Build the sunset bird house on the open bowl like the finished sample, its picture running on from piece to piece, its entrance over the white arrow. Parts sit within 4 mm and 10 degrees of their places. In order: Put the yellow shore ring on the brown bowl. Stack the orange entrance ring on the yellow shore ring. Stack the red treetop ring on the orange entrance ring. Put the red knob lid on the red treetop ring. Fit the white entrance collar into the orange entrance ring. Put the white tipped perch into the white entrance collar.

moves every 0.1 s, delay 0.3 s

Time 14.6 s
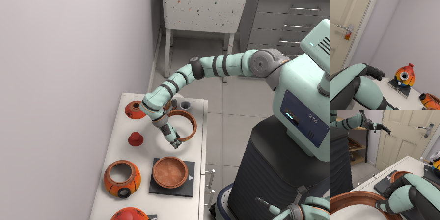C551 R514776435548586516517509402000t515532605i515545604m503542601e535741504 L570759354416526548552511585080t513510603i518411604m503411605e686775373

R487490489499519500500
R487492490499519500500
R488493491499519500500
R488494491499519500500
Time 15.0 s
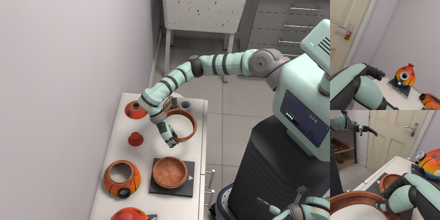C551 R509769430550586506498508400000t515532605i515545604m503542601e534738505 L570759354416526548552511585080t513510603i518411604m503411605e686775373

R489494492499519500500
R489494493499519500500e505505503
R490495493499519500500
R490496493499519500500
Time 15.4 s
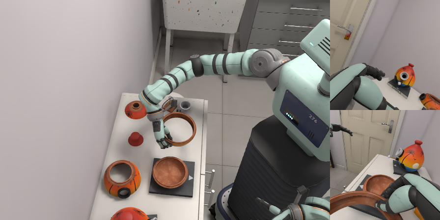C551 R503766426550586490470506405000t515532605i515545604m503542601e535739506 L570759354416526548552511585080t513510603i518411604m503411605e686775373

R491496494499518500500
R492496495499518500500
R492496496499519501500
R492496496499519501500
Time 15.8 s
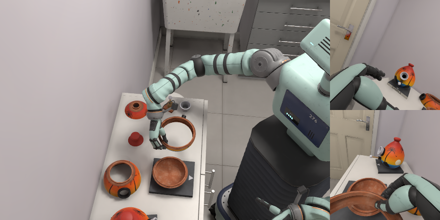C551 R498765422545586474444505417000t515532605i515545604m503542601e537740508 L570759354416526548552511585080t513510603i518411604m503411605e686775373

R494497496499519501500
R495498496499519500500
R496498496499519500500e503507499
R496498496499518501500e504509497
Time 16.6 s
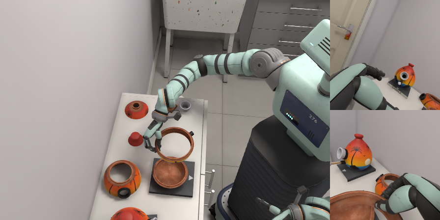C551 R490764418522585452408501460000t515532605i515545604m503542601e540743510 L570759354416526548552511585080t513510603i518411604m503411605e686775373

R500500497499519500500
R501501497499519500500
R502501497500519501500
R503502496500519501500
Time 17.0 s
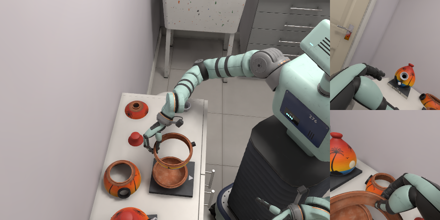C551 R488764417506585447401499488000t515532605i515545604m503542601e541748507 L570759354416526548552511585080t513510603i518411604m503411605e686775373

R504505495500519501500
R504508495500518501500
R504514495500512501500
R503518496500506500500
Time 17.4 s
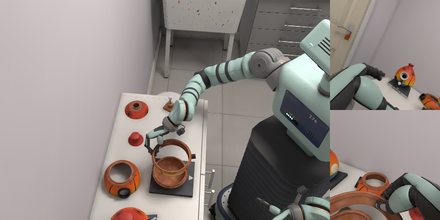C551 R488766415489584447401498517000t515532605i515545604m503542601e543754500 L570759354416526548552511585080t513510603i518411604m503411605e686775373

R502512499
R501503500
hold
hold
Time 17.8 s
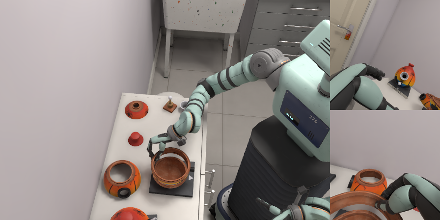C551 R488772413478584450407497535000t515532605i515545604m503542601e546761493 L570759354416526548552511585080t513510603i518411604m503411605e686775373

R501498500499500500500
R501501501498500500500
R501503501498500500500
R500504501498499500500
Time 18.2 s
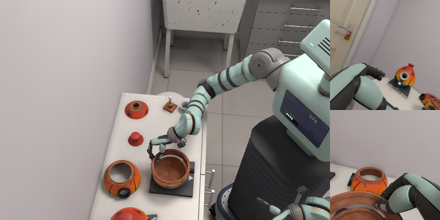C551 R488773413478584450407497536000t515532605i515545604m503541601e546761493 L570759354416526548552511585080t513510603i518411604m503411605e686775373

R500504501498499500500
R501504501
R501503500
R501503500
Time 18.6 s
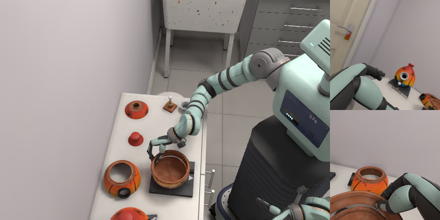C551 R488775413478582448406497535000t515532605i515545604m503541601e547761494 L570759354416526548552511585080t513510603i518411604m503411605e686775373

R501503500
R501502500
hold
hold
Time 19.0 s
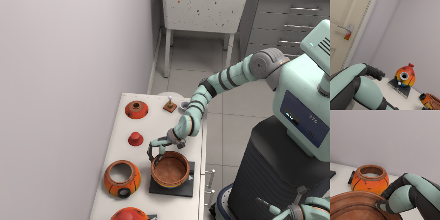C551 R488777413478582447406498535000t515532605i515545604m503541601e548762495 L570759354416526548552511585080t513510603i518411604m503411605e686775373

Rt504530485i502495498m500499500
R501499500t501515494i501498499
R501499500500500501500t500499500i500499500m500499500
Rt499497500i499498499m500499498
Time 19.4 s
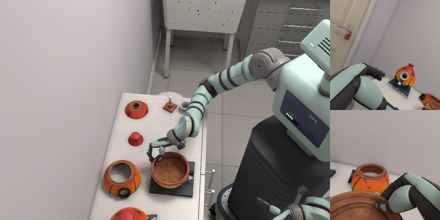C551 R488778413478582447406498535000t515532605i516545604m503542601e548762495 L570759354416526548552511585080t513510603i518411604m503411605e686775373

Rt499496500i499499499m500500498
Rt500497500i499501499m500501499
Rt500497500i499503500m500503500
Rt499490500i500511501m500511503
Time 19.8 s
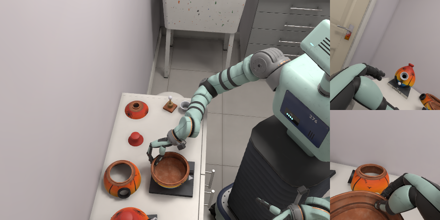C551 R488778413477582447406497535002t515531605i516547604m503543601e548762495 L570759354416526548552511585080t513510603i518411604m503411605e686775373

Rt498489500i501512502m500514504
Ri502509501
Rt499496500
Rm501503501
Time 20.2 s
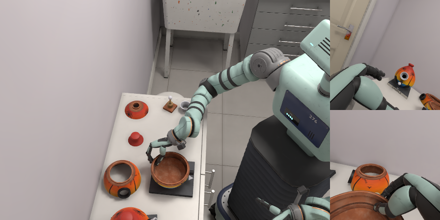C551 R488778413477582447406497535014t515525605i515553604m503550602e548762495 L570759354416526548552511585080t513510603i518411604m503411605e686775373

Ri501500500
hold
hold
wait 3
R501498501
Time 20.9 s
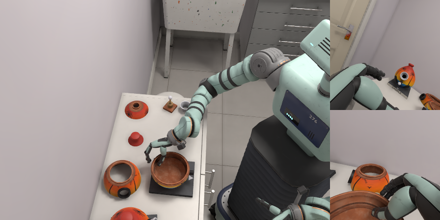C551 R488778413477582447406497535028t513519605i518559605m504559605e548762495 L570759354416526548552511585080t513510603i518411604m503411605e686775373

R501496501
R501493500
R501489500
R501485500
R501482500e494495497
R501480500e493494497
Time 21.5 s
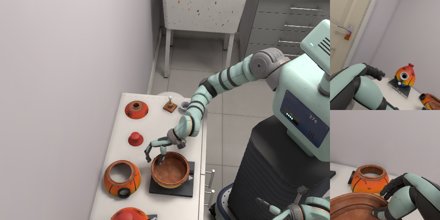C551 R488777413478582447406497535028t513519605i518559605m504559605e548762495 L570759354416526548552511585080t513510603i518411604m503411605e686775373

R501485500
R501492500
hold
hold
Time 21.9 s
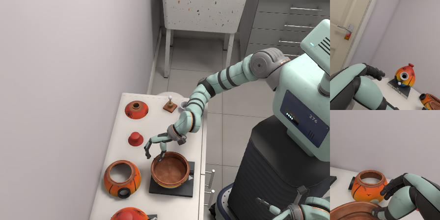C551 R488770413477582447406497535028t513519605i518559605m504559605e546760494 L570759354416526548552511585080t513510603i518411604m503411605e686775373

R500497500
R499489499503497499500t499498499i500502500m500502500
R497481497506494499500
R495483495508490498500m500502500
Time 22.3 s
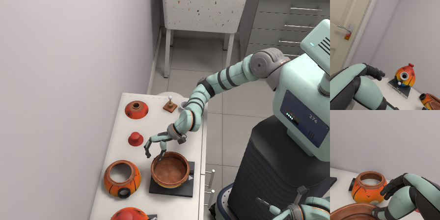C551 R488769413478582447406497535028t513519605i518559605m504559605e546760494 L570759354416526548552511585080t513510603i518411604m503411605e686775373

R495491494510487498500t500499500
R494495495512486498500
R494497495512486498500
R494498495511486497500
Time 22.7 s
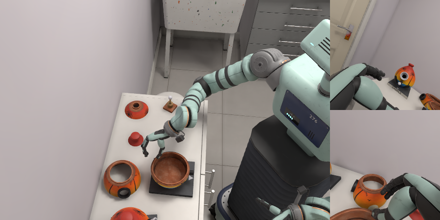C551 R486763412485587453403496524031t513517604i518561605m504561605e541756492 L570759354416526548552511585080t513510603i518411604m503411605e686775373

R494498495511487497500
R493498495512487498500
R493499495512486498500
R494499495511486498500
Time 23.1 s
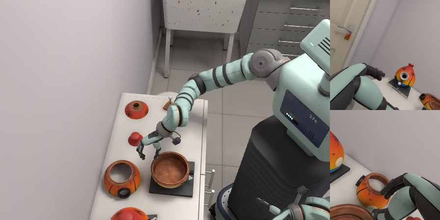C551 R483763410498594467400498502032t513517604i518561605m504561605e535749489 L570759354416526548552511585080t513510603i518411604m503411605e686775373

R493499495511486498500
R493500495511486498500
R493500495511486498500
R493500496512487498500
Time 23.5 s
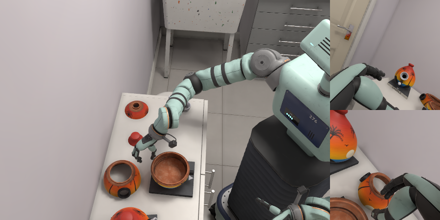C551 R480764408506599485402504481032t513517604i518561605m504561605e530743485 L570759354416526548552511585080t513510603i518411604m503411605e686775373

R493500496512487498500
R493501496511486498500
R492501496511486497500
R492501496512486498500
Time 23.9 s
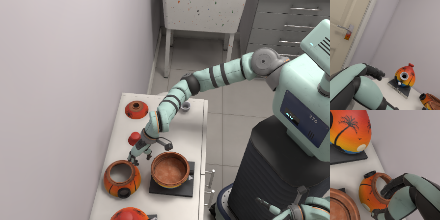C551 R477765407511599505408513463032t513517604i518561605m504561605e526738479 L570759354416526548552511585080t513510603i518411604m503411605e686775373

R492501496512486498500
R492502496511487498500
R492502497511487498500
R492502497512486498500
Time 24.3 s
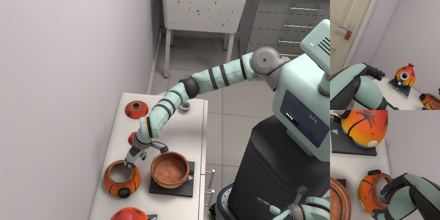C551 R473766406513596525419525447032t513517604i518561605m504561605e523733471 L570759354416526548552511585080t513510603i518411604m503411605e686775373

R492503498512486498500
R491504498511486499500
R491506499511487499500
R494512505508490499500
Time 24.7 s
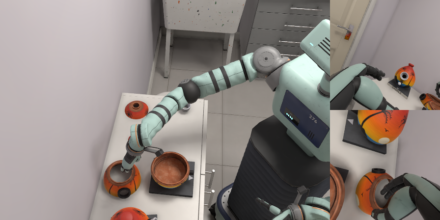C551 R468768405510589544432538437032t513517604i518561605m504561605e522728461 L570759354416526548552511585080t513510603i518411604m503411605e686775373

R497515509505494499500
R498510508
hold
hold
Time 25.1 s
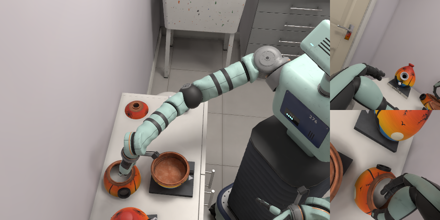C551 R465772406503582557445549433032t513517604i518561605m504561605e523725452 L571759354416526548552511585080t513510603i518411604m503411605e686775373

hold
R502505506
R503512512
R502513512
R501511510
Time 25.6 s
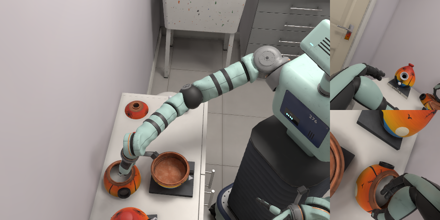C551 R464774407503581558446550433032t513517604i518561605m504561605e523726452 L571759354416526548552511585080t513510603i518411604m503411605e686775373

R501508508
R501505506
R502503504
R502501502
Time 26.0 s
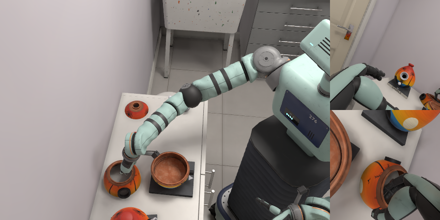C551 R465780412503581558446550433032t513517604i518561605m504561605e524730457 L570759354416526548552511585080t513510603i518411604m503411605e686775373

R501500501
hold
hold
hold
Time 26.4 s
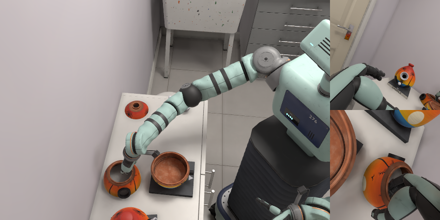C551 R465782414503581558446550433032t513517604i518561605m504561605e524731458 L570759354416526548552511585080t513510603i518411604m503411605e686775373

Rt500513500i500489500m500488500
Rt502524497i500487499m500485498
Ri500486498m500485497
Ri500486496m500487495
Rt501512497m500489496
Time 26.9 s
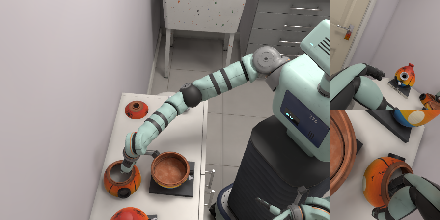C551 R465782414503581558446550433022t513522605i518557606m504556606e524731458 L570759354416526548552511585080t513510603i518411604m503411605e686775373

Rt502518494i499486496m501484493
Rt503525490i498486495m501484491
Rt504531485i498485494m502482488
Ri499482491m501482487
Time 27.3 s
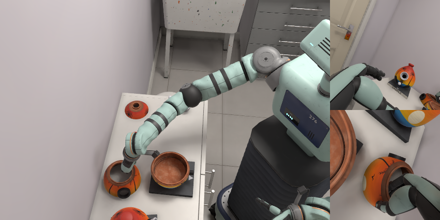C551 R465782414503581558446550433001t514533604i518546604m503547604e524731458 L570759354416526548552511585080t513510603i518411604m503411605e686775373

Ri500481489
Rt504530484i500481489
hold
R501497501
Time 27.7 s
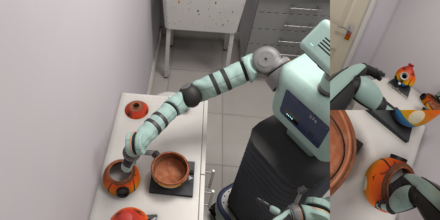C551 R465782414503581558446550433000t513533605i516545604m504545604e524731458 L570759354416526548552511585080t513510603i518411604m503411605e686775373

R501494501
R501491500499500501500
R501488500
R502486500
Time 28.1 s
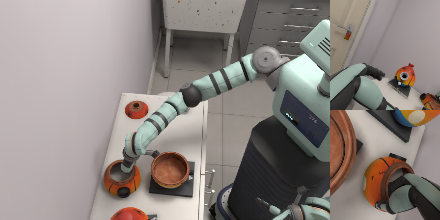C551 R465782414503581559446551433000t514533605i518544604m505544603e524731458 L570759354416526548552511585080t513510603i518411604m503411605e686775373

R502483500
R501484500
R501489500
hold
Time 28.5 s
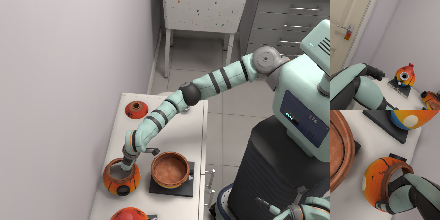C551 R465778414503581558446550433000t514533605i518544604m505544603e523730459 L570759354416526548552511585080t513510603i518411604m503411605e686775373

hold
hold
R502485501499497501500
R503473502499494501500
R506470504500489500500
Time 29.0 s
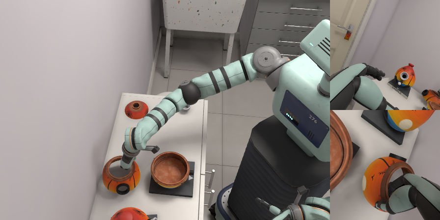C551 R465775414503581558445550433000t514533605i518544604m505544603e523729460 L570759354416526548552511585080t513510603i518411604m503411605e686775373

R509473506500485500500
R512477506500483500500
R514480505500482499500
R515482504500482499500
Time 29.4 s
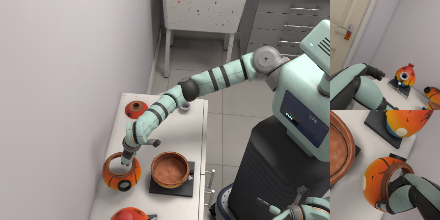C551 R466767414497581558452550428000t514533605i518544604m505544603e521727463 L570759354416526548552511585080t513510603i518411604m503411605e686775373

R515484504500483500500
R517486504501483500500
R518487504501482499500
R518489503500482499500
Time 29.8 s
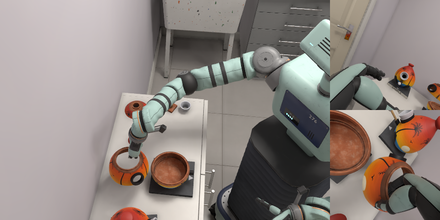C551 R470758416482581555473550418000t514533605i518544604m505544603e521726471 L570759354416526548552511585080t513510603i518411604m503411605e686775373

R518491502500483499500
R519491502500482499500
R519492501500482499500
R520494500500482500500
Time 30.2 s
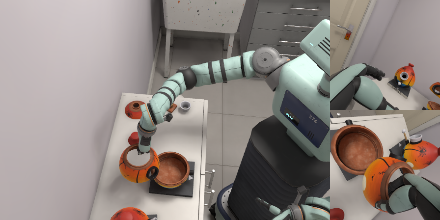C551 R477753417468581549496551414000t514533605i518544604m505544603e521726477 L570759354416526548552511585080t513510603i518411604m503411605e686775373

R520496500500482500500
R519497500500483499500
R520500499501483499500
R521504499501483500500
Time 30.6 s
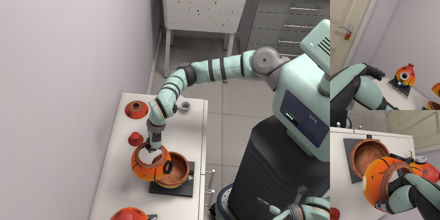C551 R484751417456580539519552417000t514533605i518544604m505544603e522727482 L570759354416526548552511585080t513510603i518411604m503411605e686775373

R520509499500484500500
R515514499500490499500
R508516500500496499500
R503510500
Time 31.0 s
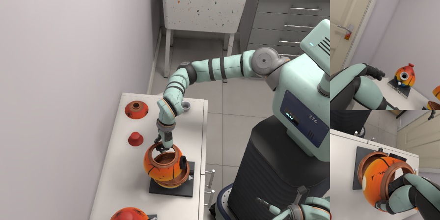C551 R492752416447580528540553425000t514532605i518544604m505544603e523729485 L570759354416526548552511585080t513510603i518411604m503411605e686775373

hold
hold
R502498500
hold
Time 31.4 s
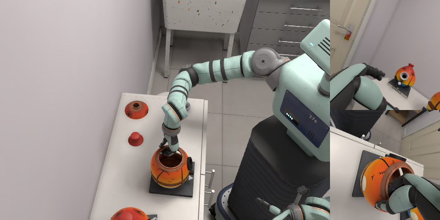C551 R496758416445580523548553430000t514532605i518544604m505544603e525734486 L570759354416526548552511585080t513510603i518411604m503411605e686775373

R502500500499500499500
R501502499
R501503499
R502504500
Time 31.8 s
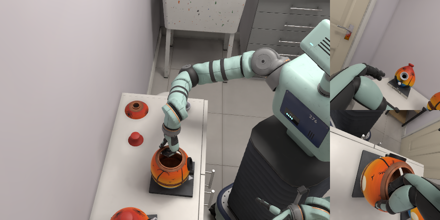C551 R496759416445580523548553430000t514532605i518544604m505544603e525734486 L570759354416526548552511585080t513510603i518411604m503411605e686775373

R502504500
R501503500
R501502500
R501501500
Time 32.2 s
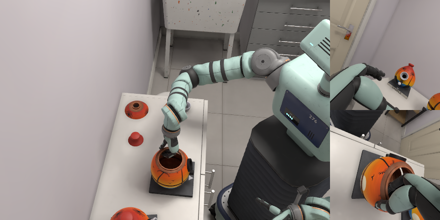C551 R496761416445581522548552429000t514532605i518544604m505544603e526735486 L570759354416526548552511585080t513510603i518411604m503411605e686775373

R502500500
hold
hold
R501498501
